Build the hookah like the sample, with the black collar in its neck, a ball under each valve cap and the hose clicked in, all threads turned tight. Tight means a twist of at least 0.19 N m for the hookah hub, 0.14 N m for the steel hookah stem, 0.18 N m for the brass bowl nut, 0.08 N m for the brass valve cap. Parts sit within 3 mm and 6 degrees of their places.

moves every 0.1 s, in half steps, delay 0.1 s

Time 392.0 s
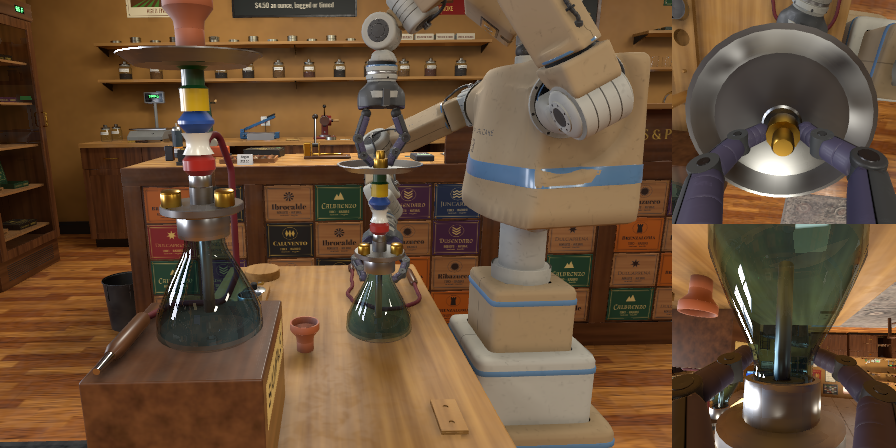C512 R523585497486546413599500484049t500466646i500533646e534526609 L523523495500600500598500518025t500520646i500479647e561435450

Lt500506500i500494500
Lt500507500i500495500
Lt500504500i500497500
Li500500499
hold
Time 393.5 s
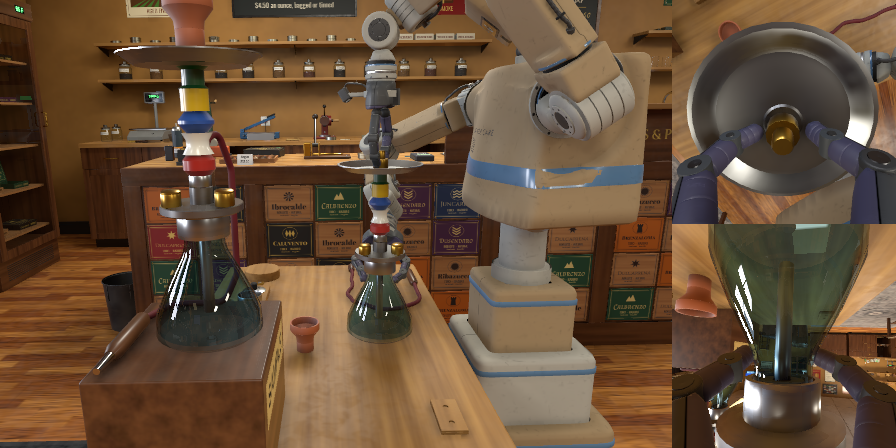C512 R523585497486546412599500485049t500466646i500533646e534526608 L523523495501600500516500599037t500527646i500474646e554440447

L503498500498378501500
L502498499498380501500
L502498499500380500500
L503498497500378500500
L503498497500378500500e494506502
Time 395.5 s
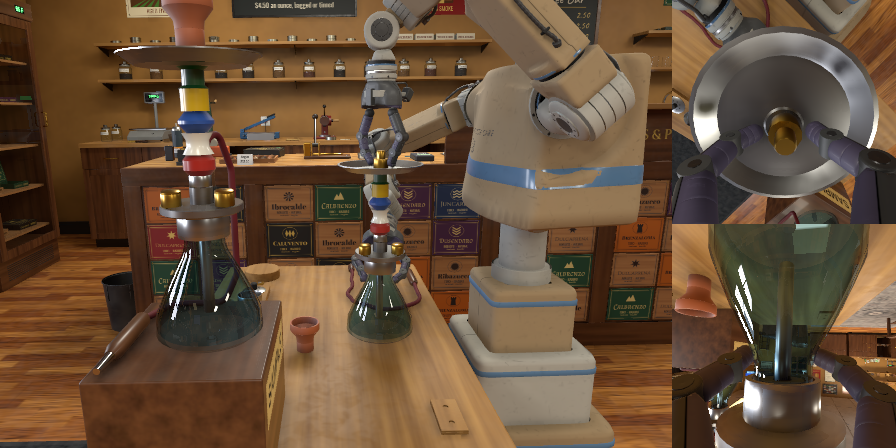C512 R524585497486546412599500485049t500466646i500533646e534526608 L523523495500600500572500431037t500527646i500474646e548445446

hold
hold
L503498500501502502500t500488500i500511500
hold
L503498500500502500500t500488500i500511500
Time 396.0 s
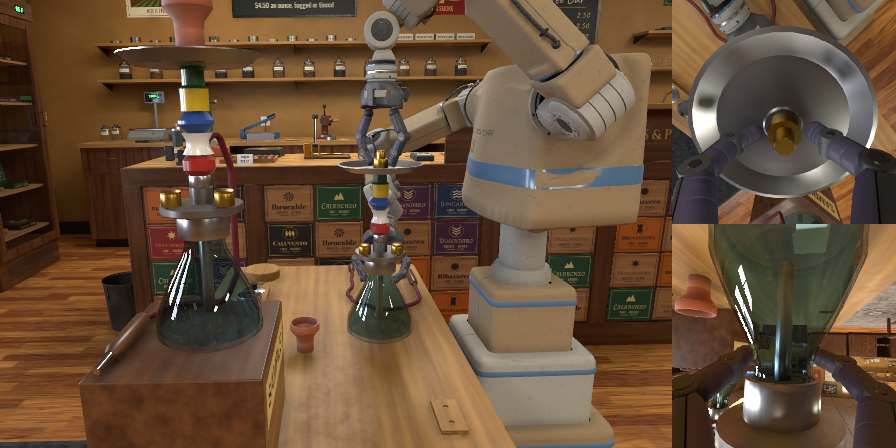C512 R524585497486546412599500485049t500466646i500533646e534526608 L523523495500600500576500434033t500525646i500475646e548445445

L503498500500504500500t500494497i500508497
L503500500500506500500t500480489i500529485
L501500502500510500500t500467480i500544470
L501498502500532500500t500465479i500546467e507492502
L503496500501560502500t500463479i500547468
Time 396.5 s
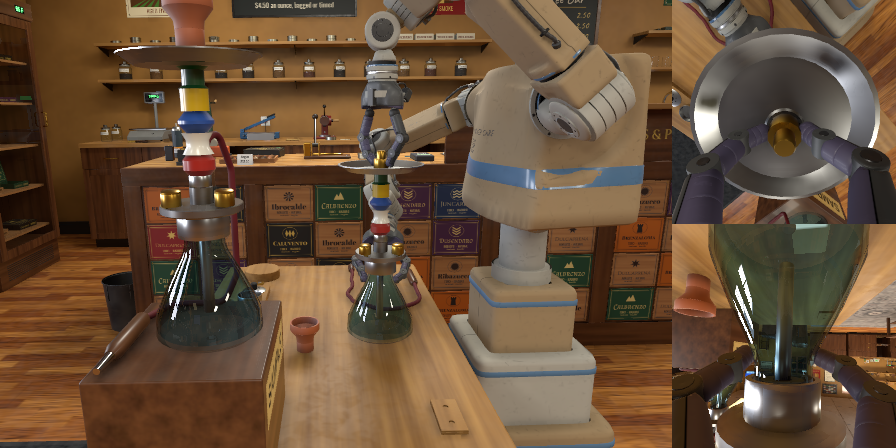C512 R524585497487546412599500485049t500467646i500533646e534526608 L523523495500600500571500430022t500520645i500482645e548445446

L503496500501590502500
L501496502500608500500t500464479
L500496503500620500500e521482509
L500496503501620502500
L501496502501622502500
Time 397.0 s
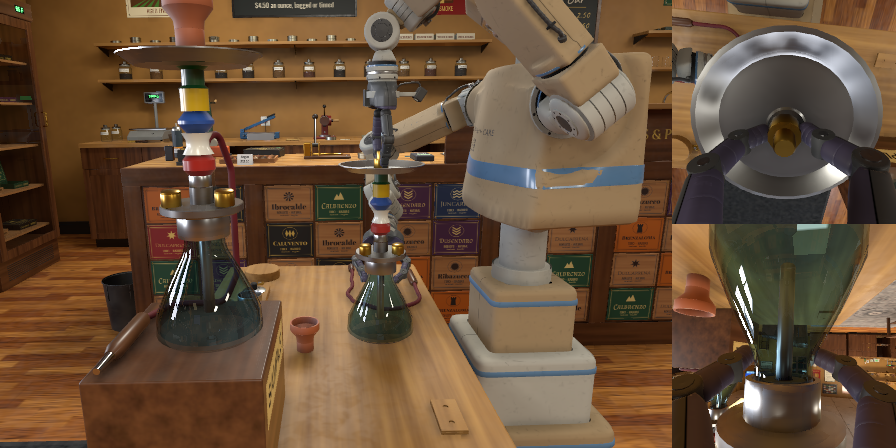C512 R524585496486546412599500485049t500467646i500533646e534526608 L524523495500600500493500400022t500520645i500482645e553441446

L501498502500622500500
L501498502498620501500e522484513
L501496502501620502500
L501496502501622502500
L501498502500620500500
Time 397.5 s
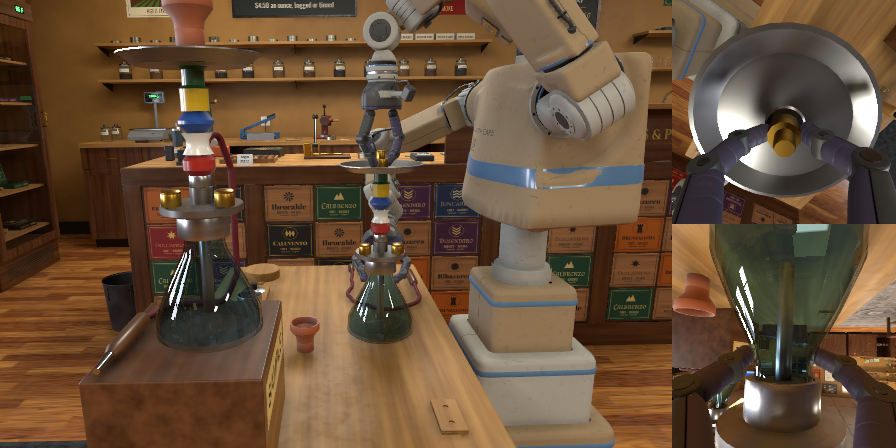C512 R524584496486546412599500485049t500467646i500533646e534526608 L523523495500600500414500449021t500520645i500481646e557438448

L503498503500620500500
L503496503501620502500e504498505
L503498503501624502500
L503498503501620502500e498502501
L504498502498620501500e496502501
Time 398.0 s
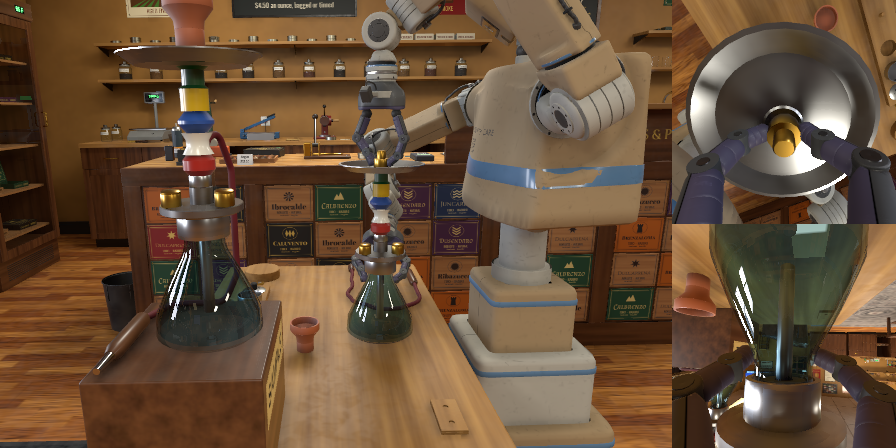C512 R523584496486546412599500485049t500467646i500533646e534526608 L523523495500600500420500560021t500519645i500481646e560436449

L504498502500622503500
L504498502501622502500e498502501
L504498502500622500500e497504500
L504498502500622500500e496504501
L504498502500622500500e496502501
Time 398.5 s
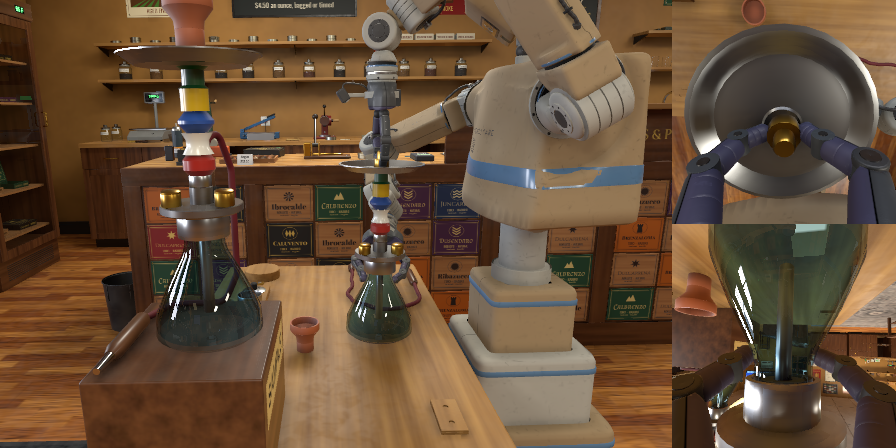C512 R523584496486546412599500484049t500466646i500533646e534526608 L523523495500600500514500599021t500519645i500481646e560436450

L504496502500620500500e497502500
L504496502500622500500e497502500
L506498500500614500500
L506498500500602500500
L504496499500564500500
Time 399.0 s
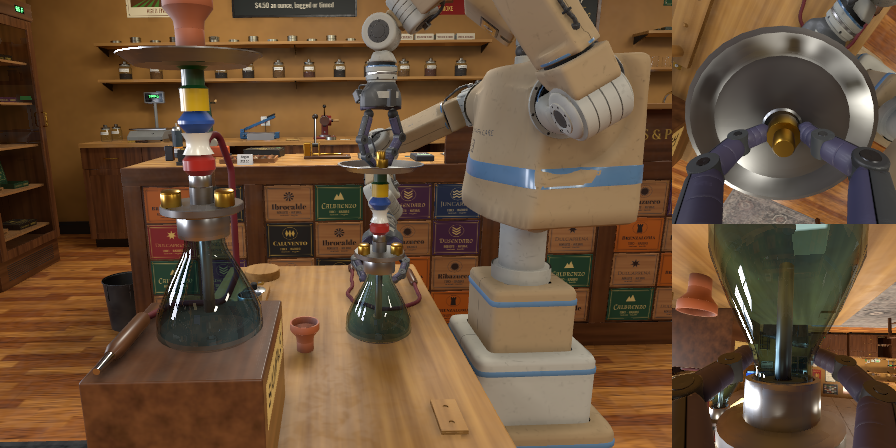C512 R523585497486546412599501484049t500466646i500533646e534526608 L523523495500600500592500540022t500519645i500481646e561435450

L504496499502526499500
hold
hold
Lt500473487i500539478
Lt500490497i500515495
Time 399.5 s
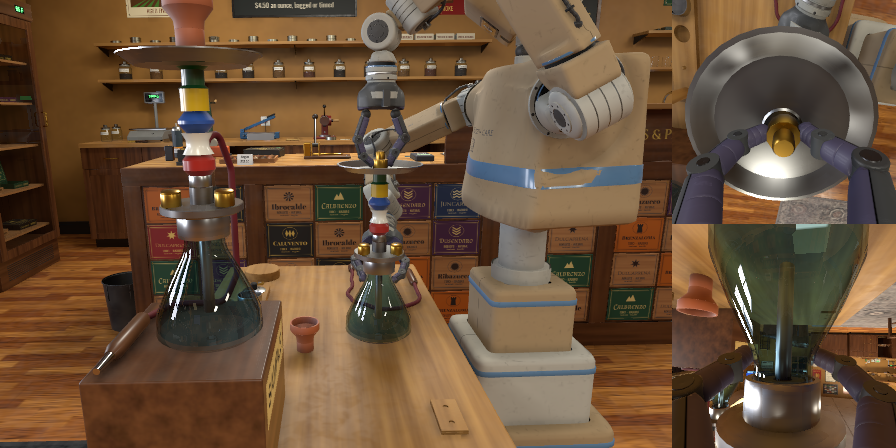C512 R523585497486546413599501484049t500466646i500533646e534526608 L523523495500600500598500521022t500519645i500481646e561435450

Lt500501500i500499500
Lt500503500i500498500
Lt500505500i500497500
hold
Lt500502500
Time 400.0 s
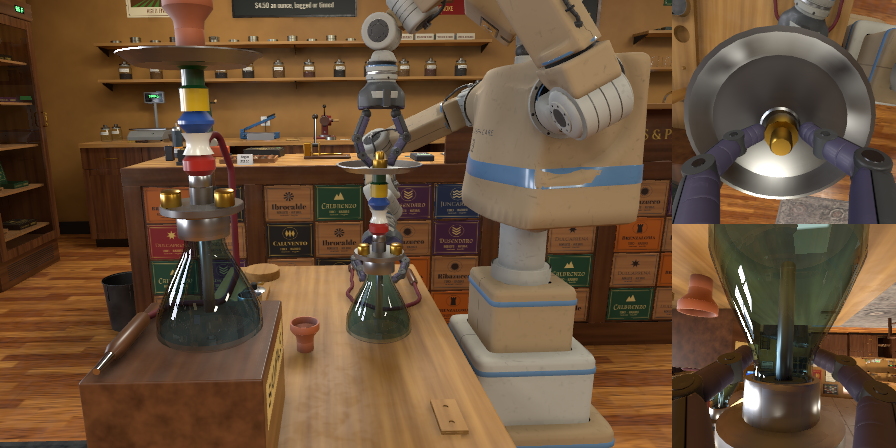C512 R523585497486546413599500484049t500466646i500532646e534526608 L523523495500600500598500521031t500523645i500476647e561435450

hold
hold
hold
L502498499500496500500t500501500i500499500
L502498499500472500500t500502501i500498500
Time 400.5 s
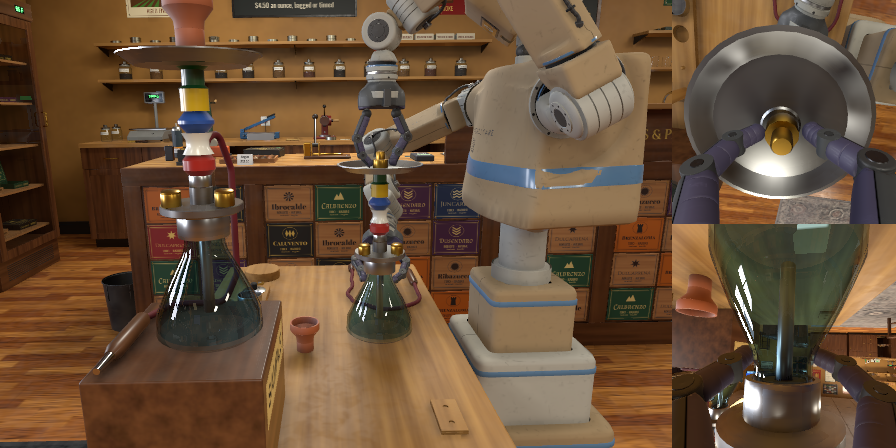C512 R523585497486546412599500485049t500466646i500533646e534526608 L523523495500600500598500521032t500524645i500476646e561435450

L502498499500442500500
L502500499500412500500
L502500499500392500500t500501500
L502498499500382500500
L502496499500380500500
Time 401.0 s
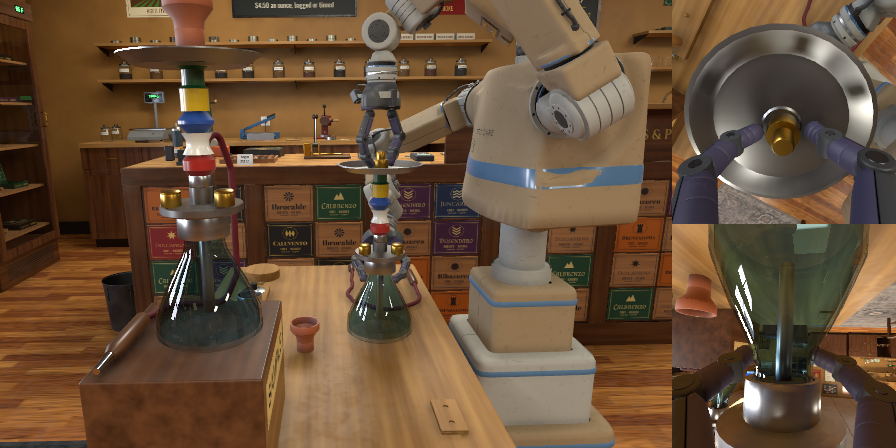C512 R523585497486546412599500485049t500466646i500533646e534526608 L523523495500600500563500578036t500527646i500474646e557438448

L503498500500378500500
L504498499500380500500
L503498497500382500500
L502498499500380500500
L502500499499382498500e483514501
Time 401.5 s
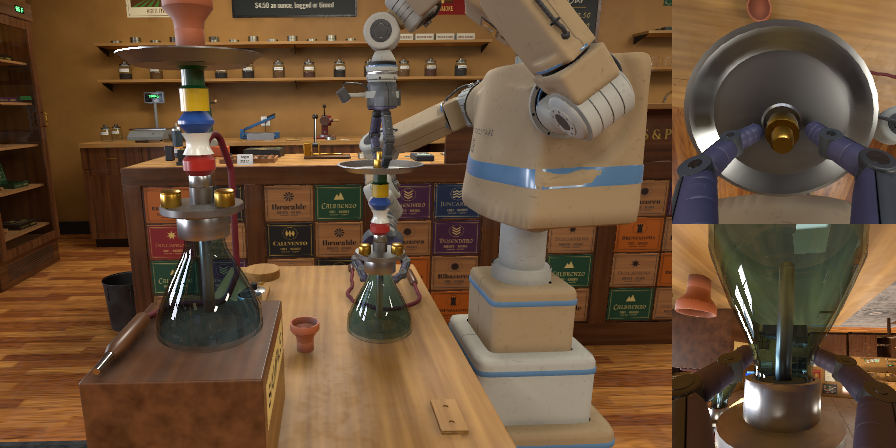C512 R523585497486546412599500485049t500466646i500533646e534526608 L523523495500600501471499596036t500527646i500474646e552441446

L503498500499380498500
L504498499500380500500
L504498499500380500500e492508499
L503498497500378500500e498502501
L502498499500380500500e502498506
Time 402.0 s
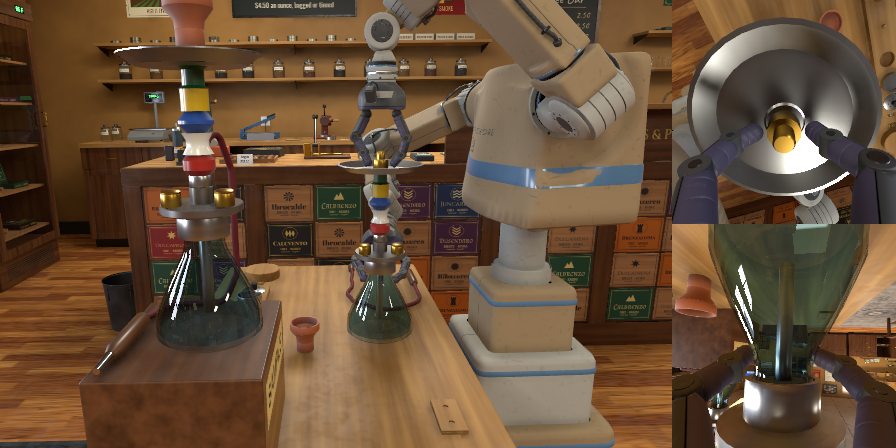C512 R523585497486546412599500485049t500466646i500533646e534526608 L523523495500600500401500510036t500527646i500474646e549444445

L502498499500382500500
L502498499500382500500e500502503
L502498499500380500500
L504498499500382500500e500500503
L504498499502380499500e501498502
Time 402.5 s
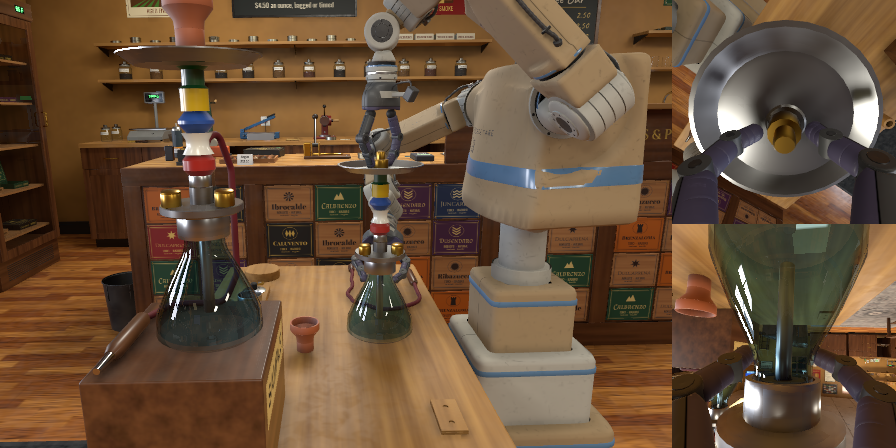C512 R524585497486546412599500485049t500466646i500533646e534526608 L523523495500600500443500418036t500527646i500474646e548445446

L502498499502382499500e501498502
L502498499500378500500e498502501
L502498499500382500500e498502501
L504498499500388500500e500500500
L503498497500400500500e500500500
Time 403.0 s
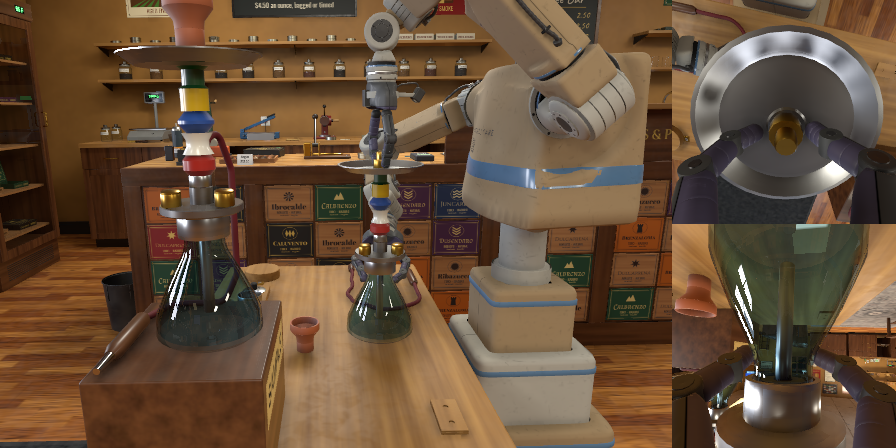C512 R523585497486546412599500485049t500466646i500533646e534526608 L523523495500600500543500410036t500527646i500474646e549444446

L503498497500436500500
L502498499
Rt500525492i500467489
hold
Lt500494500i500506500
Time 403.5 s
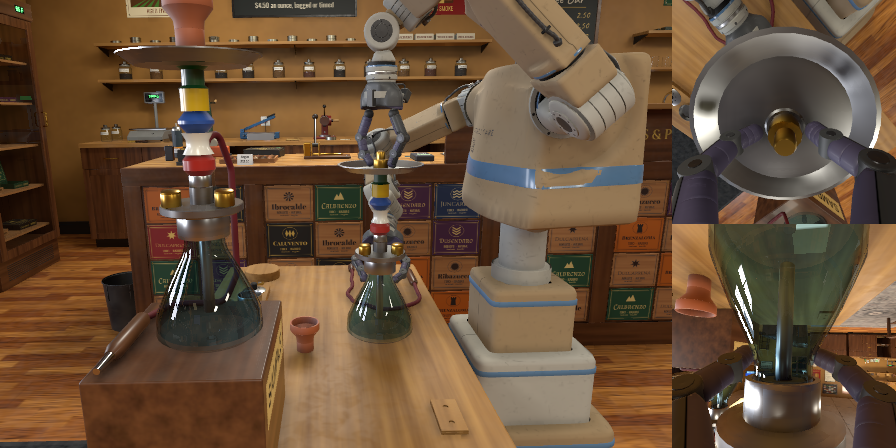C512 R523585497486546412599500485049t500466646i500533646e534526608 L523523495500600500574500432036t500527646i500474646e549444446

Lt500488500i500512500
L502498499501502502500t500488500i500512500
Lt500498499i500504499
L503498500500504500500t500484492i500522489
L501500502500504500500t500470483i500540475
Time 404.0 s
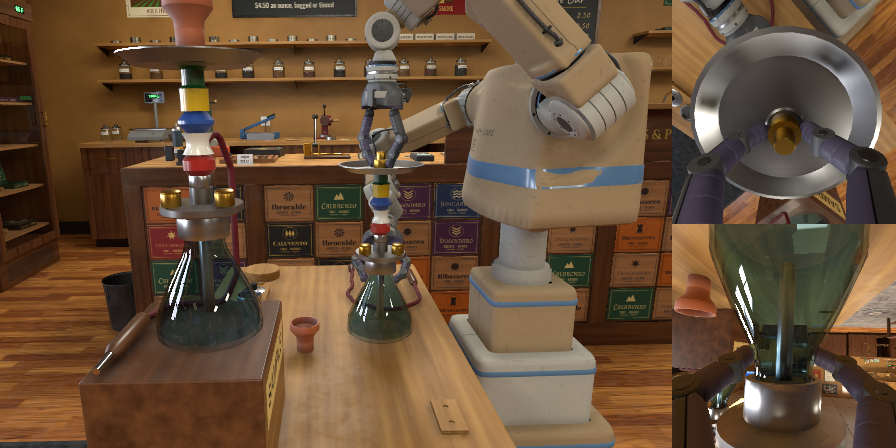C512 R524585497486546412599500485049t500467646i500533646e534526608 L523523495500600500573501432025t500522647i500480648e549444445

L500498500500510500500t500464478i500546467
L502496499500532500500t500465480i500545469
L501496502500560500500t500464479i500546468
L501496502501590502500e515486505
L500496500501608502500
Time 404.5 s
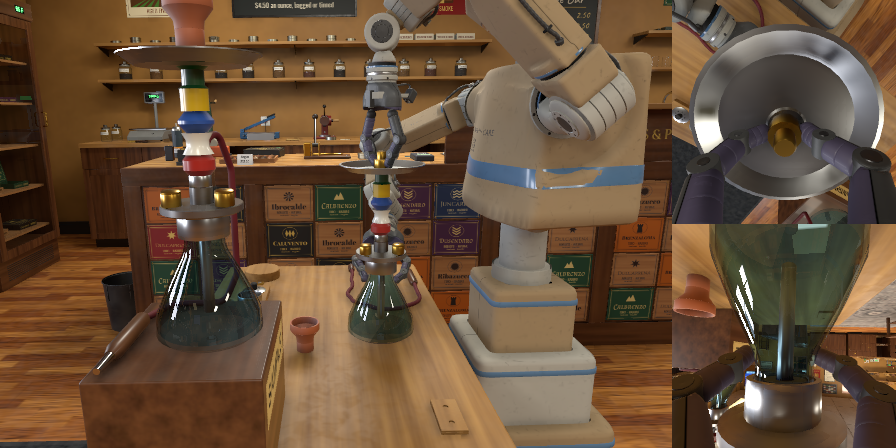C512 R524585497487546412599500485049t500467646i500533646e534526608 L524524495500600500549500413022t500520645i500482645e550443446

L500496500501618502500
L500496500500622500500
L498496501498620501500e523482512
L498496501500622503500
L501496502501620502500
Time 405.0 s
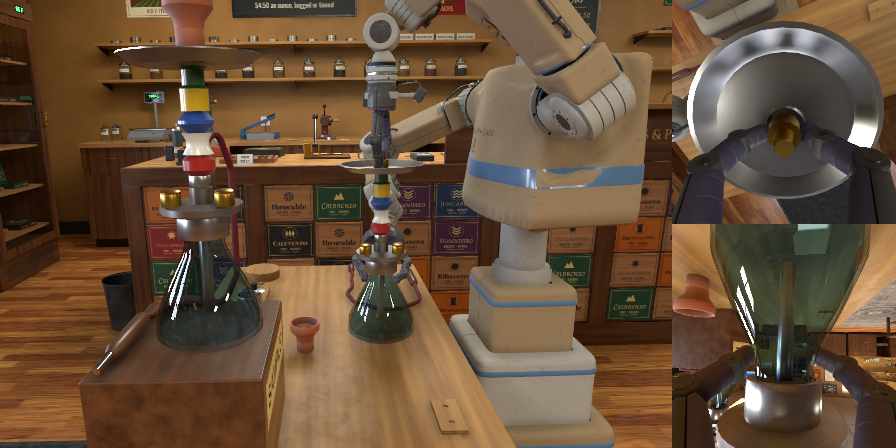C512 R524585497487546412599500485049t500467646i500534646e534526608 L523524495500600500459500409022t500520645i500482645e554440447

L501496502500622500500
L500496500500620500500e523486515
L500496503501622502500e516490510
L501496502501620502500
L501496502500620503500e500498503
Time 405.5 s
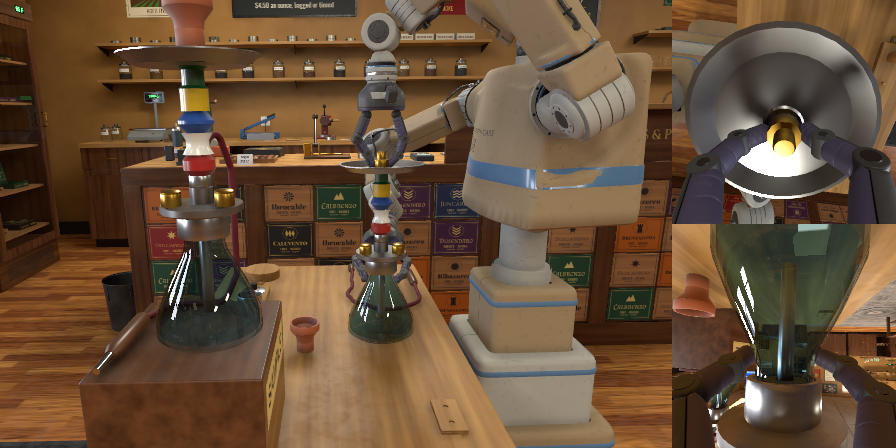C512 R524584496487546412599500485049t500468646i500534646e534526608 L523524495501600501400501502022t500520645i500481645e559436449

L501496502500620503500e494502500
L500496503501622502500
L500496503501620502500e500502503
L503496503501622502500e497504500
L503496503501614502500
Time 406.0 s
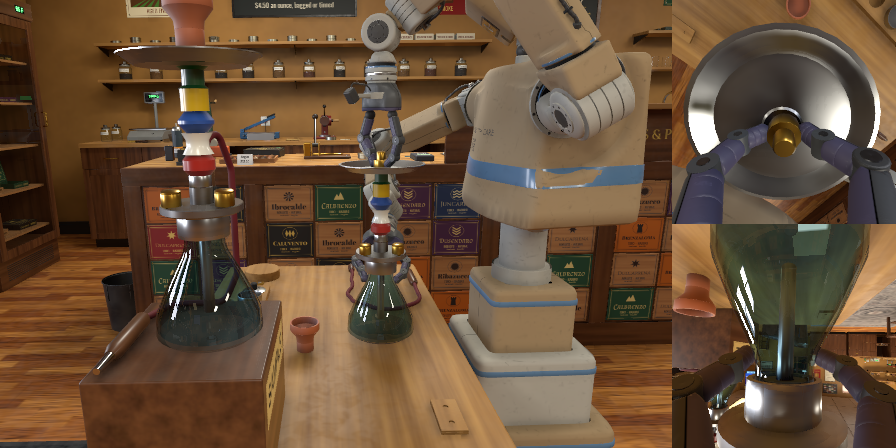C512 R524585496487546412599500485049t500468646i500534646e534526608 L523524495500600500453500588022t500520645i500481645e559436449

L503496503501604502500e498500501
L503496503501576502500
L501496504501550502500e493504498
L503496503500534500500
L503496503500530500500
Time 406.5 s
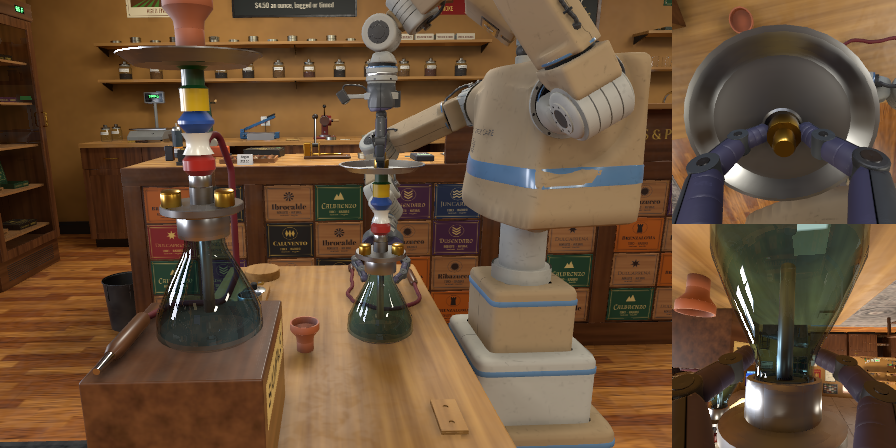C512 R523585496486546412599500484049t500468645i500534646e534526608 L523524495500600500519500598022t500520645i500481645e559436449

L503496503501532502500
L503496503501530502500
L503496503500524500500e493504498
L503496503502516499500
L503496503502512499500
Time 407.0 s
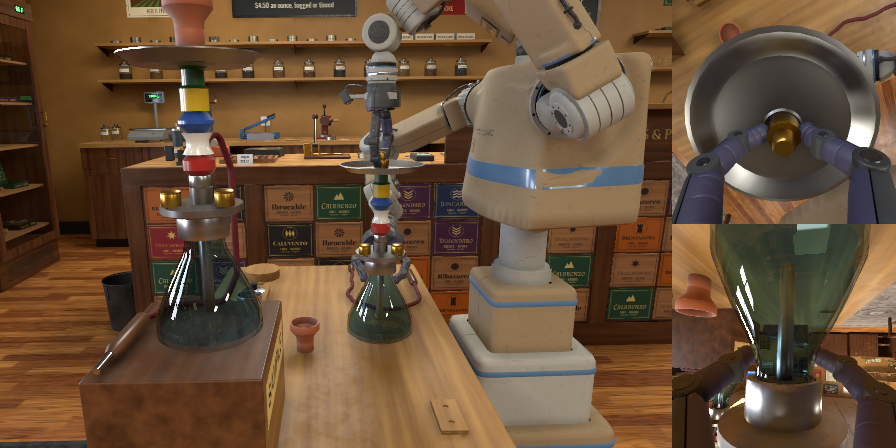C512 R523585496486546413599500484049t500468645i500534646e534526608 L523524495500600500540500592022t500519645i500481645e559436450

L503496503501512502500
L503496503501512502500
Rt500523494i500465488 L503496503500512500500
L503496503500512500500
L504496505502512499500
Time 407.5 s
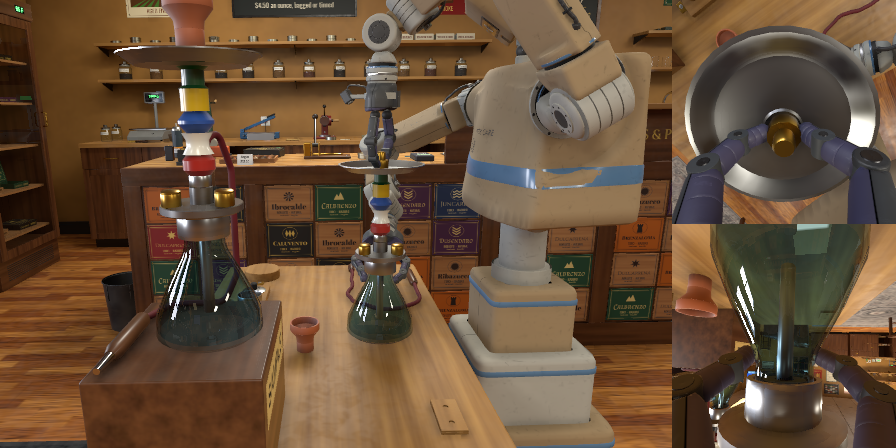C512 R523585496486546413599500484049t500468645i500534646e534526608 L523524495500600500548500588021t500519645i500481645e559436450

L503496503502512499500
L503496503500512500500
L503496503501512502500
L504496502501512502500
L504496502500512500500
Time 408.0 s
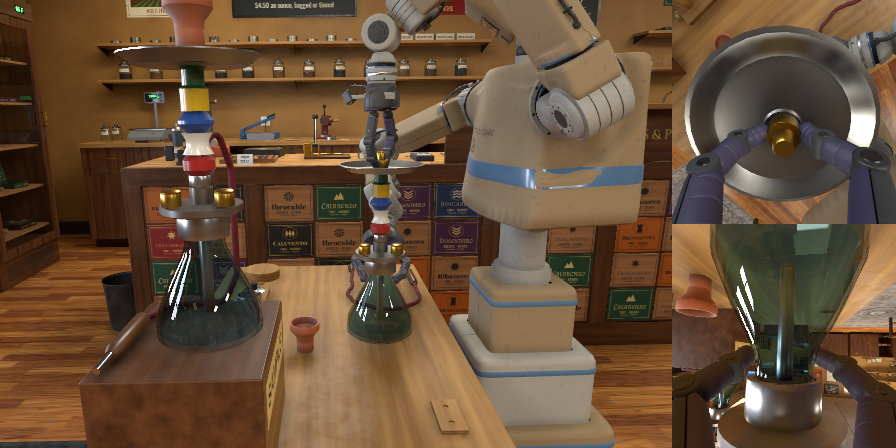C512 R523585496486546413599500484049t500468646i500534646e534526608 L523524495500600500556500583021t500519645i500481645e560436450

L503496503502512499500
L504496505502512499500
L503496503501512502500
L503496503500514500500t500466481i500548467
L503496503500514500500
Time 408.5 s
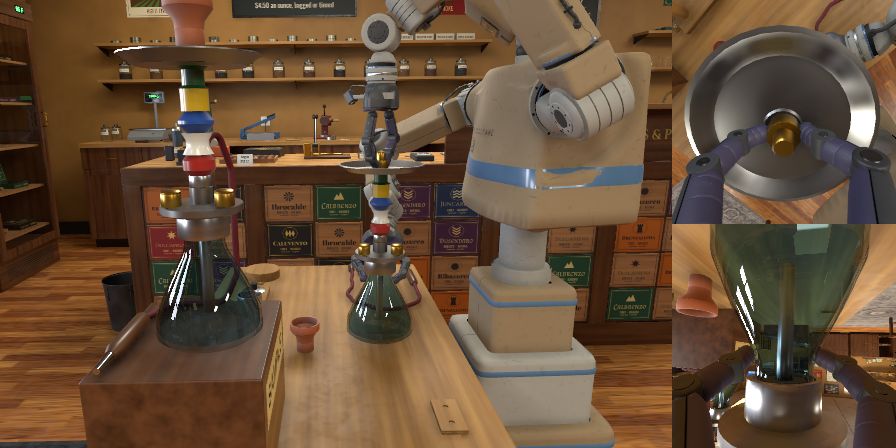C512 R523585496485546413599500484049t500468646i500534646e534527608 L523524495500600500562500578021t500519645i500481645e560436450

L503496503502512499500
R501498502500500500500 L503498500500500500500
hold
hold
R503498500
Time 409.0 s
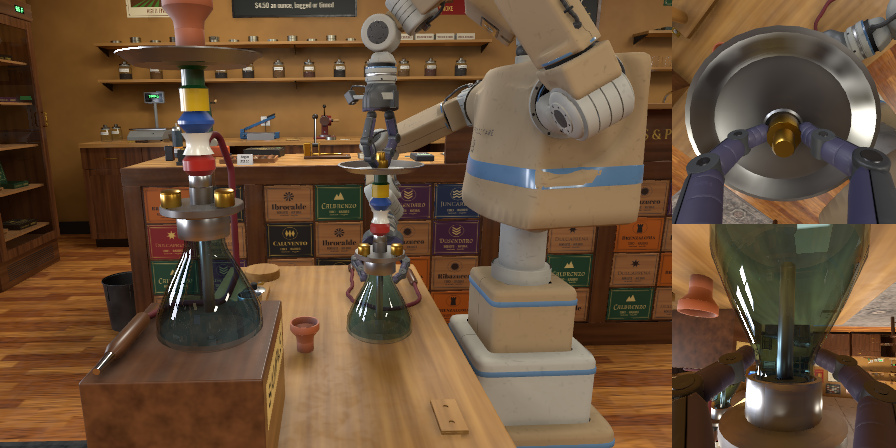C512 R523584496485546413599500483049t500468646i500534646e534527608 L523524495500600500564500577021t500519645i500481645e560436450

hold
Lt500470485i500542474
Lt500487495i500520492
Lt500501500i500500501
L503496500t500503500i500498500e490506498
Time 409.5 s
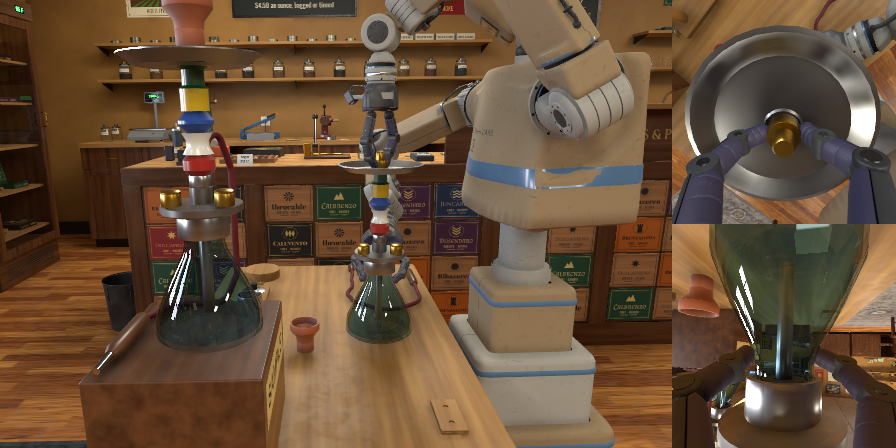C512 R523584496485546413599500483049t500467646i500533646e534527608 L523524495500600500564500577023t500520645i500480646e560435450

Lt500505500i500497500
hold
Lt500501500
hold
hold
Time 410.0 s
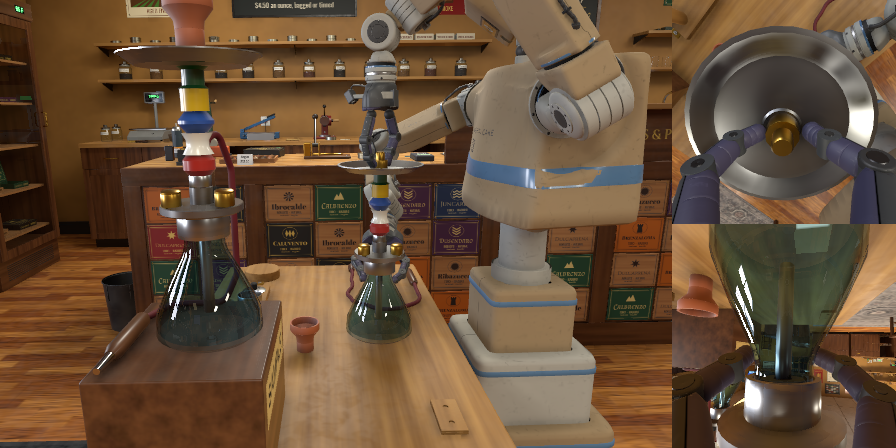C512 R523584496485546413599500483049t500467646i500533646e534527608 L523524495500600500565500576031t500524645i500476646e559436450

Lt500501500i500498500
Lt500502501
Lt500503501i500498500
hold
Li500499500
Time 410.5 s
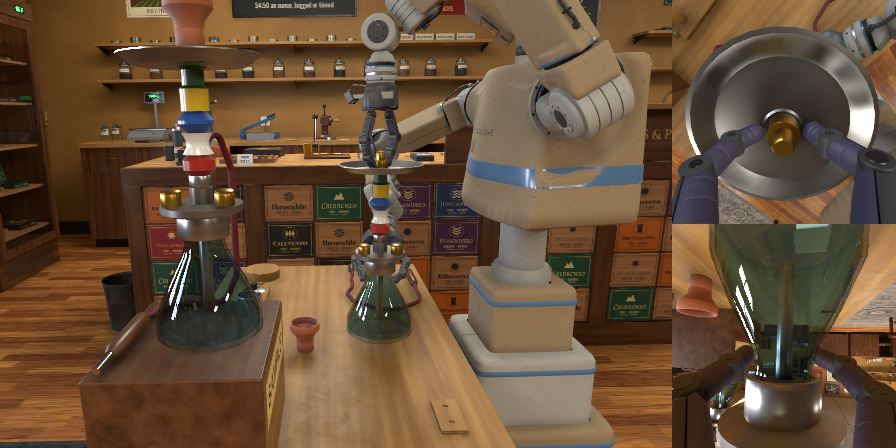C512 R523584497486546413599500484049t500467646i500533646e534526608 L523524495500600500565500576035t500526646i500475646e559436450

hold
Rt500520494i500470490
Rt500509498i500487497
Rt500499500i500501500
Rt500497500i500503500
Rt500496500i500504500
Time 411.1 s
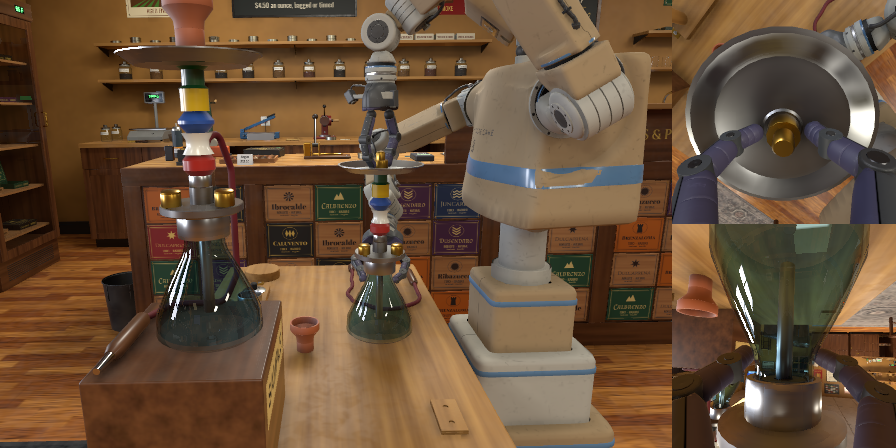C512 R523585497486546413599500484054t500465646i500536646e534526608 L523524495500600500565500576036t500526646i500474646e559436450

Rt500491500i500508500
hold
Rt500496500i500504500
hold
hold
R503494500
